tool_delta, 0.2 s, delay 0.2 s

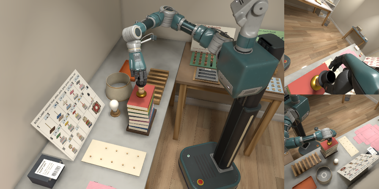R -14 719 868, 1 100 0, 23 0 -97, 41, tips 15 19 124, 24 75 125, 6 75 125, -10 41 65, -22 40 59. Base. Camera 1054, -1 69 72, 100 1 0

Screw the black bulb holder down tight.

R500499501501500396499t500500500i500500500m500500500r500499501l500500500 B500500500
